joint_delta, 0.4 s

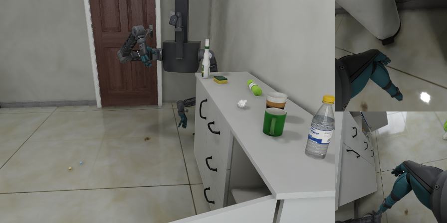R joints 92 39 -53 90 96 -106 81, 515 -130 930, -40 55 -73, 81 -15 -56, 96, tips 15 -12 123, 21 106 124, 4 106 125, -13 107 122. L joints 9 22 -84 94 21 -79 -126, 154 38 220, 41 -18 -89, 81 -37 45, 96, tips 15 12 123, 21 -106 124, 4 -107 125, -13 -107 122. Torso joints 8. Base. Camera 2304 369 1281, -90 -20 -38, -21 98 -1

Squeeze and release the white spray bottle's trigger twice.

R475488520636468679662500t500500500 L559459512537487441485500t500500500i500500500m500500500 T499
